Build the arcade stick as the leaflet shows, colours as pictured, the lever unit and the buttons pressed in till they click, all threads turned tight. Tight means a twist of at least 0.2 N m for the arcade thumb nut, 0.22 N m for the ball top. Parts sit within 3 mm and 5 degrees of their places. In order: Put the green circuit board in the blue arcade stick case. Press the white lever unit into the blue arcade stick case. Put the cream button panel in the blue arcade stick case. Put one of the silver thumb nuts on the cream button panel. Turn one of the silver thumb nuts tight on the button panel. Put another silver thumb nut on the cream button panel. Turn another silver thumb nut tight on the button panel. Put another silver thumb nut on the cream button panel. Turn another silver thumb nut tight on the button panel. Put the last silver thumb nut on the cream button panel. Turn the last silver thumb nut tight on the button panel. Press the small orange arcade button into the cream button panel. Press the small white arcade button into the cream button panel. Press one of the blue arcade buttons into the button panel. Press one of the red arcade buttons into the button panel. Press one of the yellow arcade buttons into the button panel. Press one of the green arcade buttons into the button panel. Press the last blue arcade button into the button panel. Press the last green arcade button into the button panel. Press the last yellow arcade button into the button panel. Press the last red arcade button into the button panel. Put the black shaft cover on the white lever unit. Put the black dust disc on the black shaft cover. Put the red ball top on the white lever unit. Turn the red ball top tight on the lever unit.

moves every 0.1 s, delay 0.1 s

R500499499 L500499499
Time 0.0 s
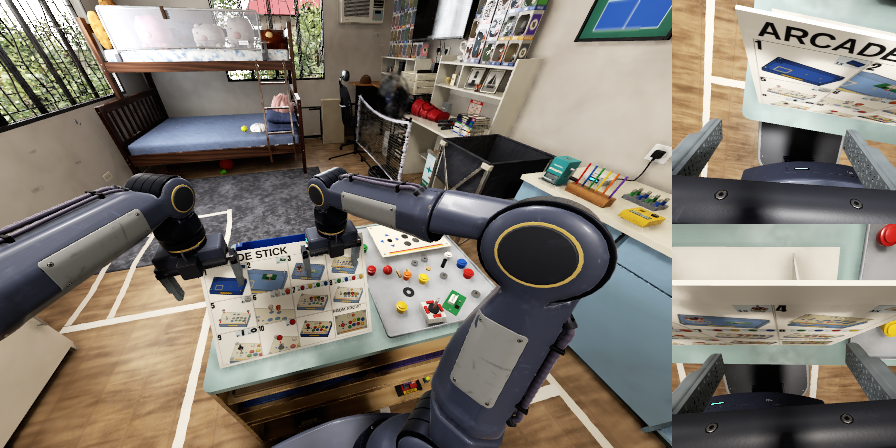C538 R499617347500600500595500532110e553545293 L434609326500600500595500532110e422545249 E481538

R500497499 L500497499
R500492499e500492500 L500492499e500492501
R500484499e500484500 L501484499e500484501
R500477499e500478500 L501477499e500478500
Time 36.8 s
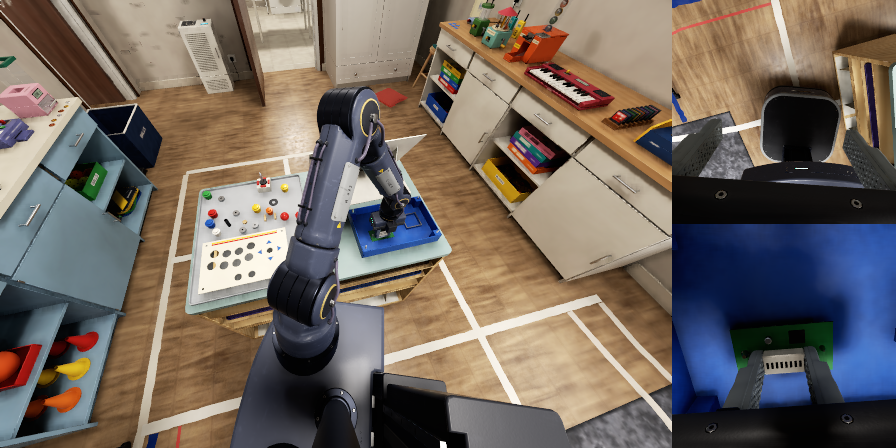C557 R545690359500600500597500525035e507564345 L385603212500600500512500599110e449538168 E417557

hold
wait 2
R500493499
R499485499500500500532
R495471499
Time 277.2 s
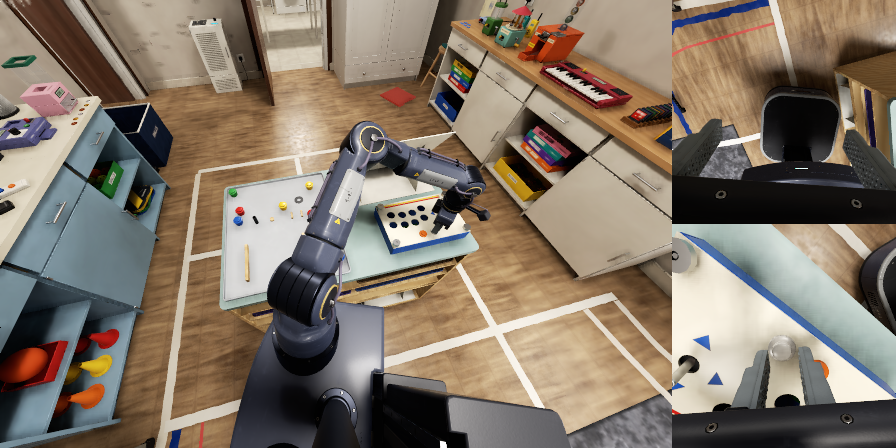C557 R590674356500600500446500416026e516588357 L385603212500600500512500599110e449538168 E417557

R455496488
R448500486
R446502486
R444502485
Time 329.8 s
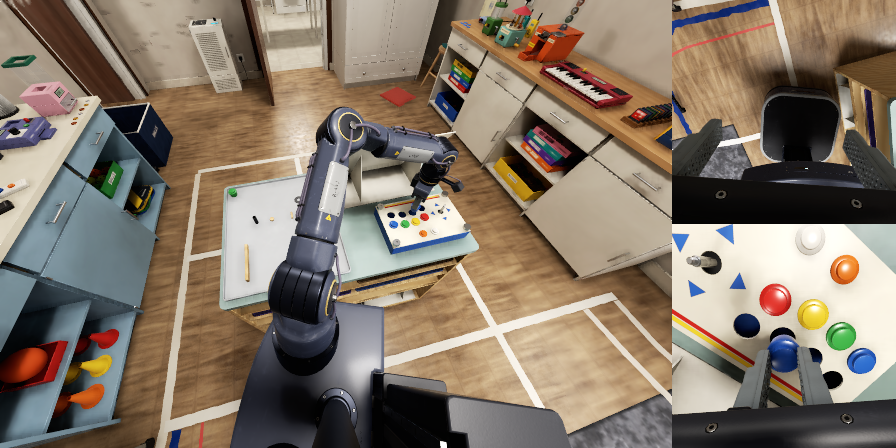C557 R575668377500600500445500417023e504582358 L385602212500600500512500599110e449538168 E417557

R500505500
R500511501
R500515501
R500516500
R500516499
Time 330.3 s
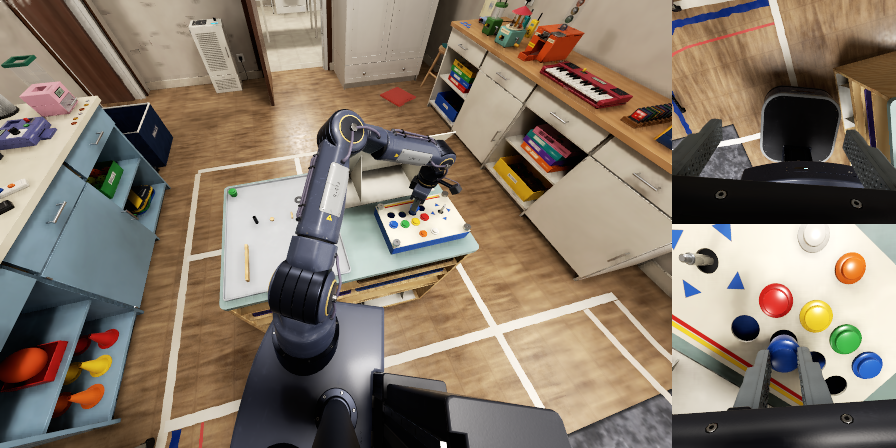C557 R575672378500600500445500417023e505584359 L385602212500600500512500599110e449538168 E417557

R500516499
R500515499
R500512499
R500509499
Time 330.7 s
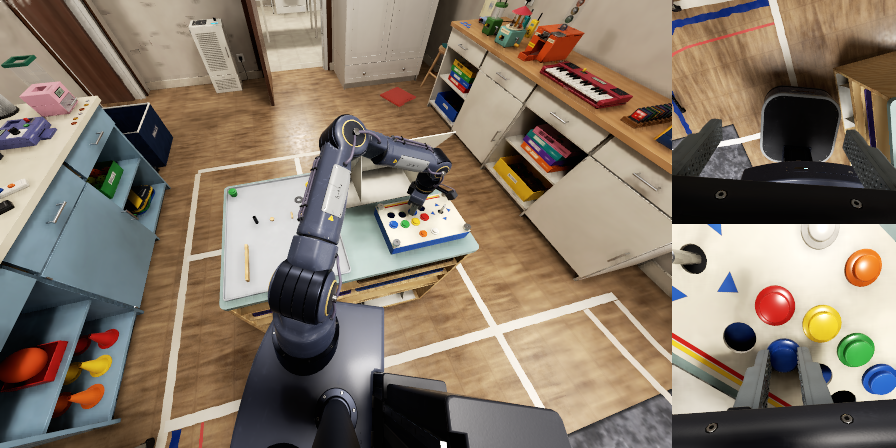C557 R575679378500600500445500417023e506588360 L385603212500600500512500599110e449538168 E417557

R500508499
R500506499
R499503499
R499500499
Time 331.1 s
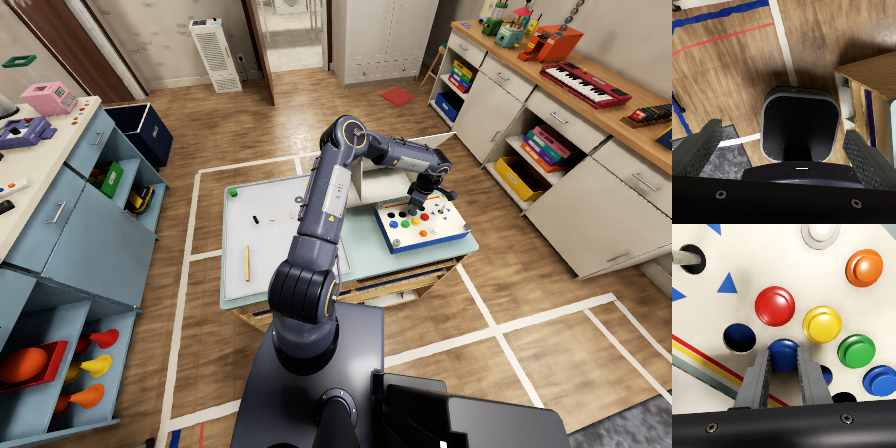C557 R575679378500600500445500417023e506588360 L385603212500600500512500599110e449538168 E417557

R500497499
R500496499
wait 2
R500498499500501500510
R500499499500501500509
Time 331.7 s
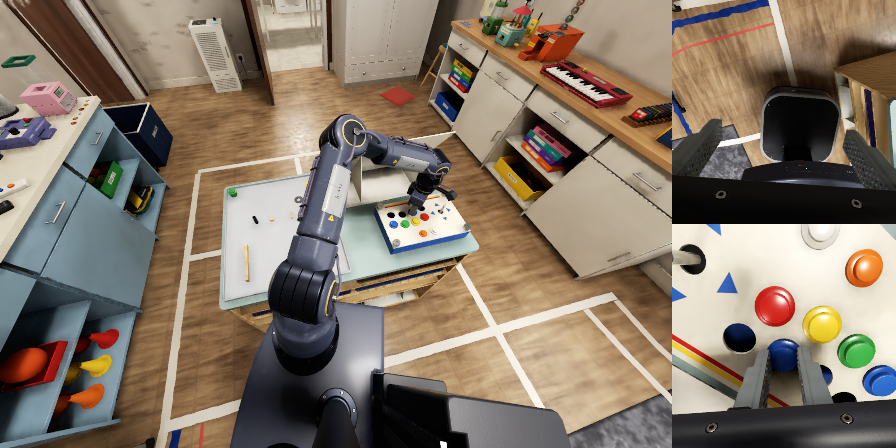C557 R575679378500600500445500417023e506587360 L385602212500600500512500599110e449538168 E417557

R500499499500500500500
hold
hold
hold
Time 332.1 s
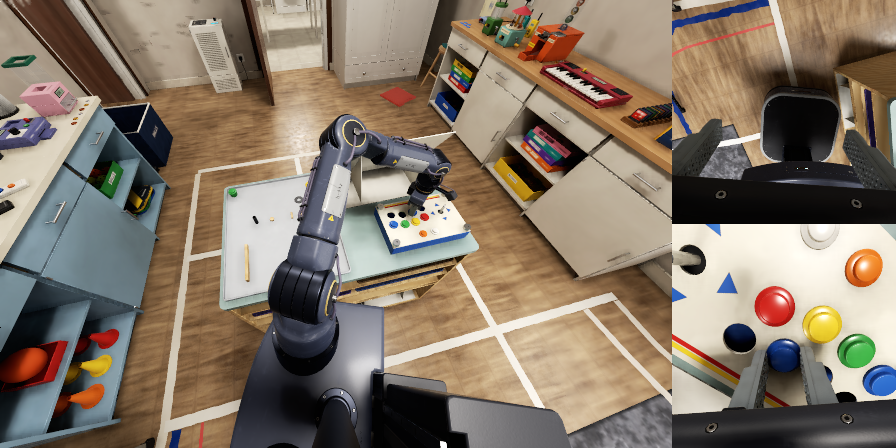C557 R575679378500600500444500417032e506587360 L385602212500600500512500599110e449538168 E417557

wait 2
R500493499
R498486499500500500510
R492481497
R483480495
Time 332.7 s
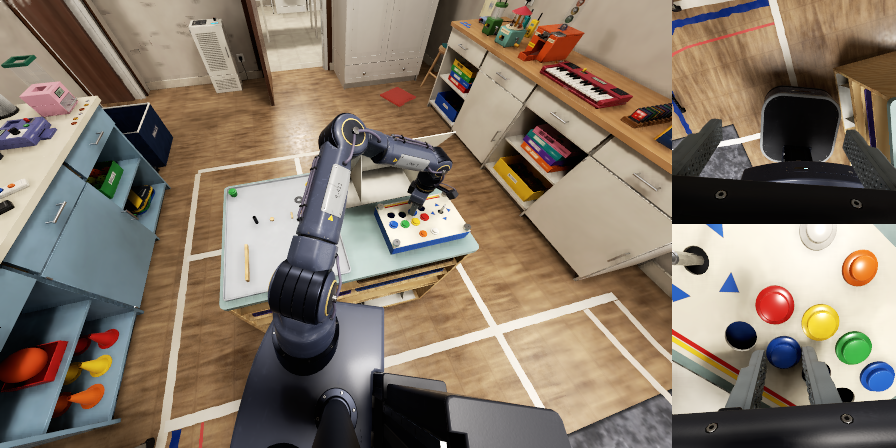C557 R575676378500600500444500417032e505586359 L385602212500600500512500599110e449538168 E417557

R469486491500499500500e473479496
R458494488
R450499486500499500500
R447499485500499500500
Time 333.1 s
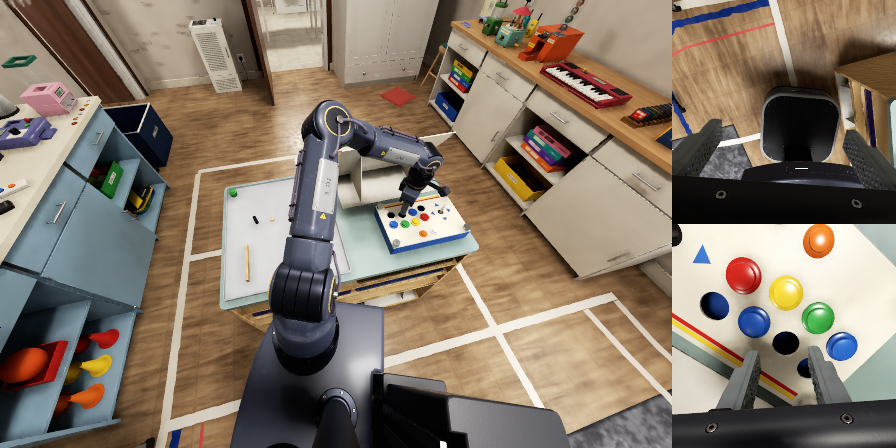C557 R563671375500600500445500416042e495577357 L385603212500600500512500599110e449538168 E417557

R446499487500498501500
R444500490
R444500493
R445500496499499500500
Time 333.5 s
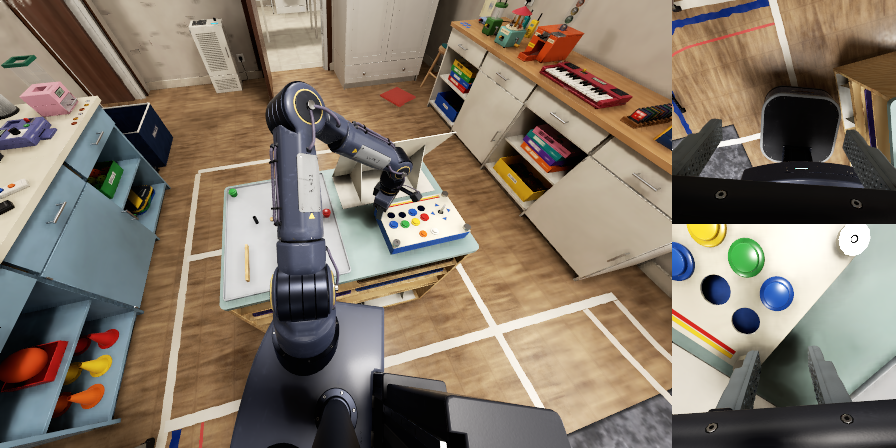C557 R540671370500600501447501415042e481565350 L385603212500600500512500599110e449538168 E417557

R444500499499498500500
R446500503e472488481
R444500507500499501500e472491482
R445501510500499500500e473494484
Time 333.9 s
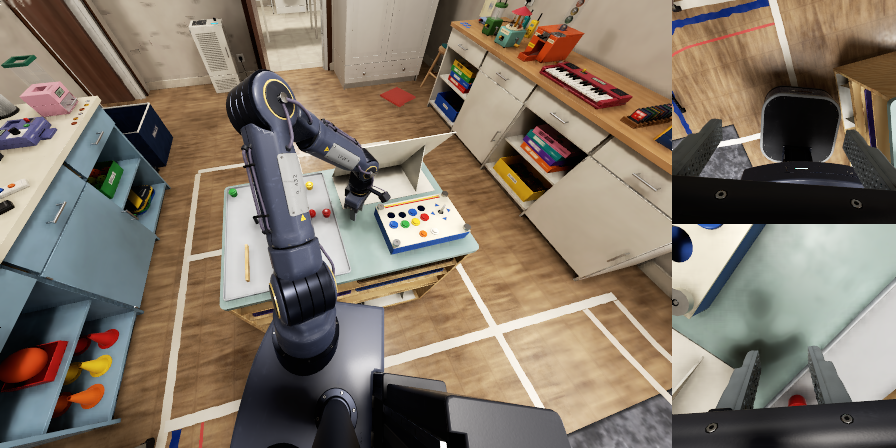C557 R517671370500600500448500414042e469558341 L385603212500600500512500599110e449538168 E417557

R446501512500498500500e473497486
R447501515e472502489
R448501516500499501500e473505491
R447501517500499501500e473507491
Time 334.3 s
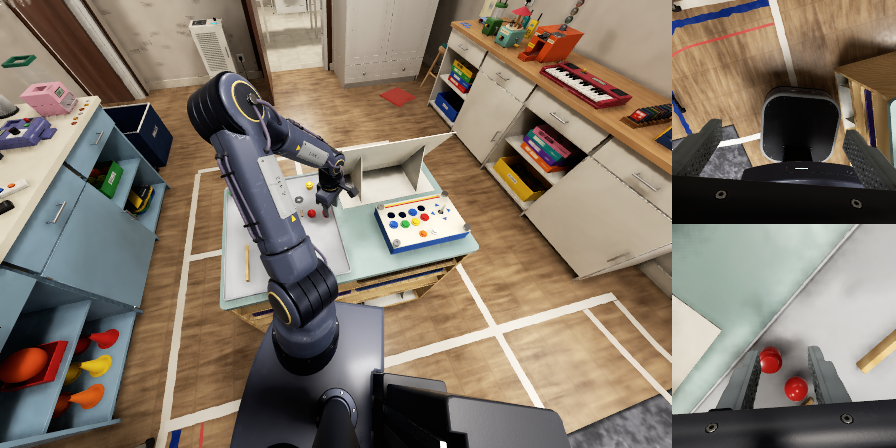C557 R495672375501600500450500413042e458556335 L385603212500600500512500599110e449538168 E417557

R448500518e473509492
R449500518500498500500e473511493
R448501518e474513494
R448501517501498501500e475514494
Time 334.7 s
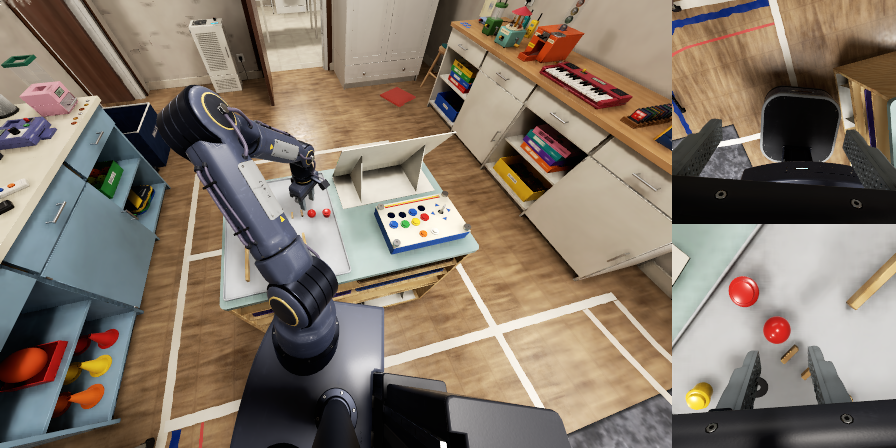C557 R473672383501600500451500413042e446560332 L385603212500600500512500599110e449538168 E417557

R447501518e476516495
R447500519
R448501518500499500500
R449500517500498500500
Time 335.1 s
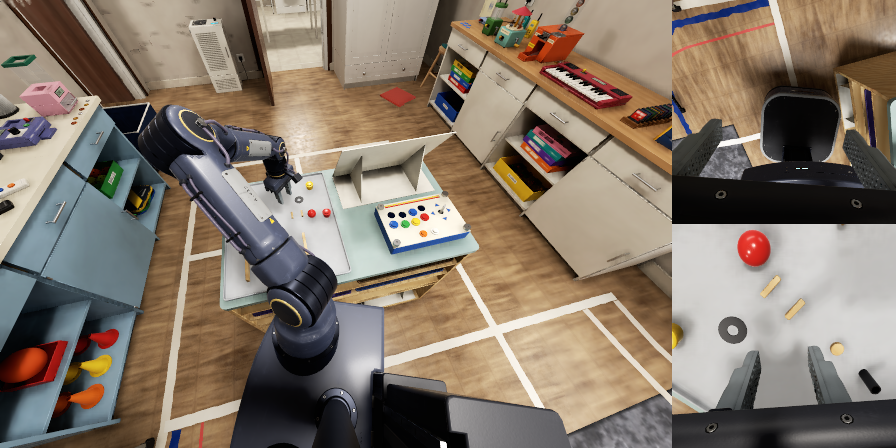C557 R451673391500600500453500412042e436567330 L385603212500600500512500599110e450538168 E417557

R447500518
R448500518500499501500
R449501518500499501500
R448501518501498501500
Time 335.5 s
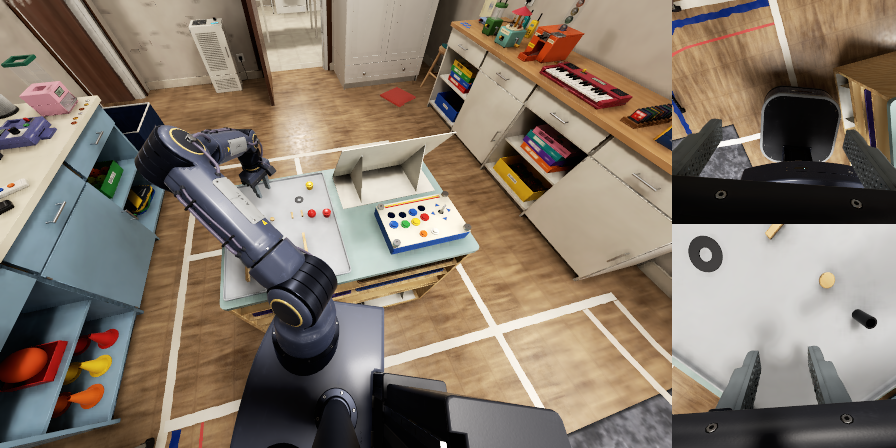C557 R429673398501600500455500411042e429576330 L385603212500600500512500599110e450538168 E417557

R448500518
R448500518
R451500517500499500500
R455500515
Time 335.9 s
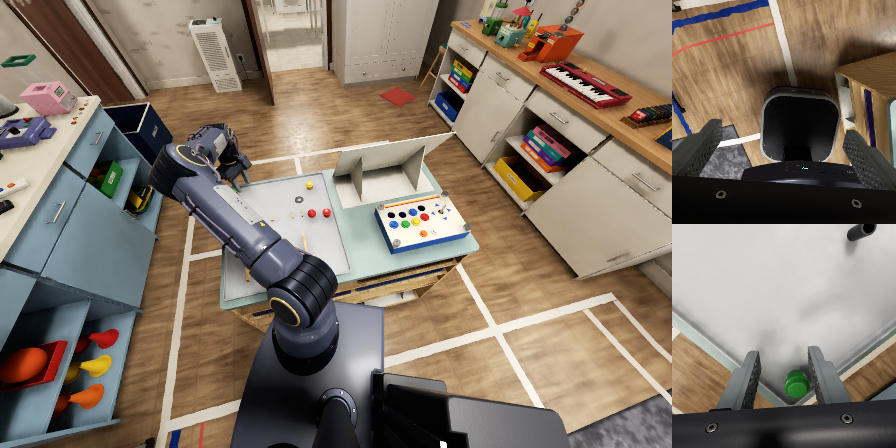C557 R407674406500600500456500410042e425588334 L385603212500600500512500599110e450538168 E417557

R467500511500499501500
R480500507
R491498503
R497498501
